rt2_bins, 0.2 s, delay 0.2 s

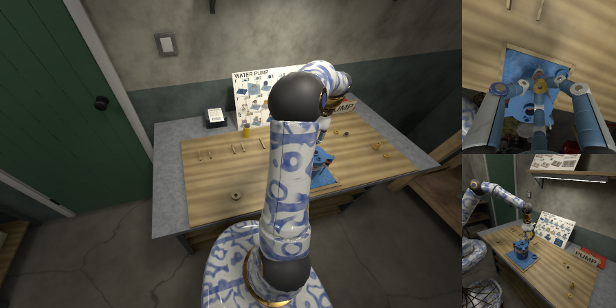R 441 -308 168, 7 0 -100, -22 -97 -2, 19, tips 0 -17 146, 17 11 146, -13 8 146. Base. Camera 13 131 704, 62 -17 -77, -26 -97 0

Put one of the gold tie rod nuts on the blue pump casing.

0 128 128 128 128 128 42 248 128 128 128 128 128 128 128 128 128 128 128 128
